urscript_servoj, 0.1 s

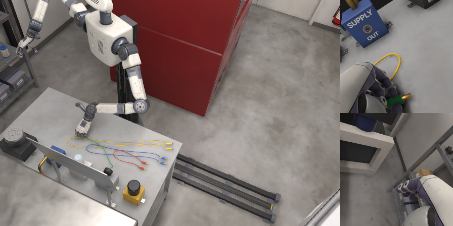R joints 9 112 -37 127 48 -31 78, 420 -435 233, 3 9 -100, 97 -26 0, 96, tips 15 -12 123, 21 106 124, 4 106 125, -13 107 122, -28 104 102. L joints 18 44 -55 106 4 -61 83, 484 201 -4, 6 -17 -98, -95 -30 0, 0, tips 17 -36 105, 19 -58 108, 7 -44 67, -9 -40 59, -21 -40 54. Torso joints 852. Base. Camera 993 1303 1681, -50 -38 -78, -69 72 9
servoj([0.1541, 1.9476, -0.6544, 2.2232, 0.8333, -0.5445, 1.3608]) # right
rq_move(0) # right
set_thumb([0.015, -0.012, 0.123]) # right
set_index([0.021, 0.106, 0.124]) # right
set_middle([0.004, 0.106, 0.125]) # right
set_ring([-0.013, 0.107, 0.122]) # right
set_little([-0.028, 0.104, 0.102]) # right
servoj([0.3109, 0.7683, -0.9602, 1.8534, 0.0769, -1.0711, 1.4549]) # left
rq_move(255) # left
set_thumb([0.017, -0.036, 0.105]) # left
set_index([0.019, -0.058, 0.108]) # left
set_middle([0.007, -0.044, 0.067]) # left
set_ring([-0.009, -0.040, 0.059]) # left
set_little([-0.021, -0.040, 0.054]) # left
set_torso([0.852])
set_base([0.000, 0.000, 0.0000])

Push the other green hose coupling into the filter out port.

servoj([0.1551, 1.9480, -0.6558, 2.2240, 0.8320, -0.5443, 1.3620]) # right
servoj([0.3147, 0.7861, -0.9519, 1.8812, 0.0950, -1.0859, 1.4487]) # left
set_thumb([0.021, -0.059, 0.090]) # left
set_index([0.024, -0.033, 0.090]) # left
set_middle([0.007, -0.044, 0.065]) # left
set_ring([-0.009, -0.041, 0.057]) # left
set_little([-0.021, -0.041, 0.052]) # left
set_base([0.000, 0.000, -0.0005])
